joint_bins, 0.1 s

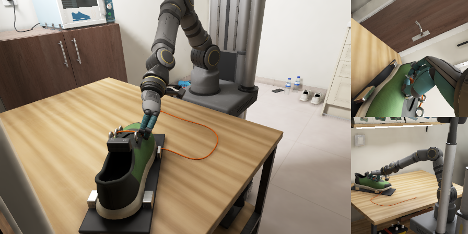R joints 14 29 37 100 27 -3 -66, 610 194 895, 47 0 -88, 66 66 36, 5, tips 15 27 90, 15 52 92, 6 37 62. Torso joints 425. Base. Camera 893 537 1193, -66 -57 -48, -64 77 -4

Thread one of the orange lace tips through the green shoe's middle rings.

128 128 128 128 128 128 128 2 128 130 128 128 126 128 128 128 128 128 128 128 128
